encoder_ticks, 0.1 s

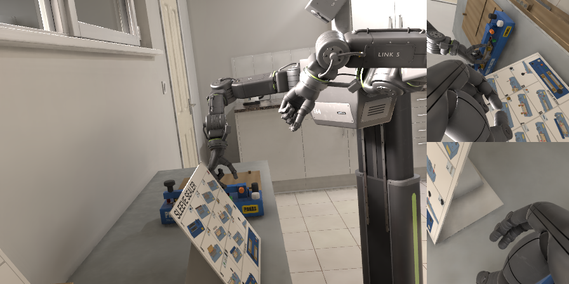R joints 88 51 -108 111 79 -47 76, 464 -112 165, -39 44 -81, 90 2 -43, 36, tips 13 15 104, 20 64 105, 5 64 105, -8 34 56, -18 33 50. L joints 124 76 -112 113 122 -64 -92, 471 269 367, 57 -2 -82, 34 92 21, 0, tips 15 -31 91, 16 -48 92, 6 -37 62, -8 -34 56, -18 -33 50. Torso joints 791. Base. Camera 1009 1031 535, -40 -90 -18, -90 42 -13
3054,2633,821,3316,2951,1511,2911,36,13,15,104,20,64,105,5,64,105,-8,34,56,-18,33,50,3461,2913,772,3329,3437,1318,997,0,15,-31,91,16,-48,92,6,-37,62,-8,-34,56,-18,-33,50,791,0,0,2048

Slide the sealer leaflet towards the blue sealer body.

3055,2640,828,3326,2905,1553,3060,36,13,15,104,20,64,105,6,63,105,-8,34,56,-17,33,50,3464,2912,775,3326,3440,1313,999,0,15,-31,91,16,-48,92,6,-37,63,-9,-34,56,-18,-33,50,787,0,0,2048
